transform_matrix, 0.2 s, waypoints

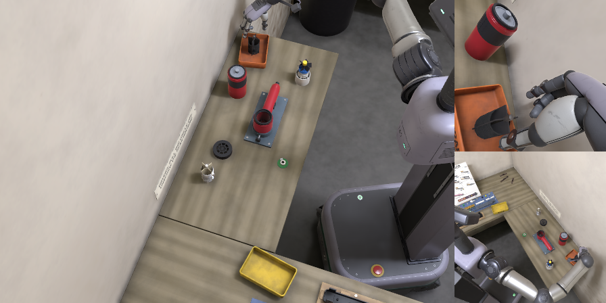R 453 -482 108, 3 3 -100, 94 33 4, 44, tips 12 5 107, 15 76 107, 4 47 92, -9 33 55. Camera 627 664 1480, -3 -47 -88, -99 11 -3
matrix: -0.330 0.944 0.035 0.453 0.944 0.329 0.029 -0.482 0.016 0.042 -0.999 0.108; gripper: 0.044; thumb: 0.012 0.005 0.107; index: 0.015 0.076 0.107; middle: 0.004 0.047 0.092; ring: -0.009 0.033 0.055

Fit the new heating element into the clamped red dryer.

matrix: -0.337 0.941 0.023 0.453 0.941 0.336 0.026 -0.482 0.017 0.030 -0.999 0.108; gripper: 0.080; thumb: 0.012 -0.010 0.103; index: 0.020 0.089 0.104; middle: 0.005 0.089 0.105; ring: -0.009 0.033 0.056
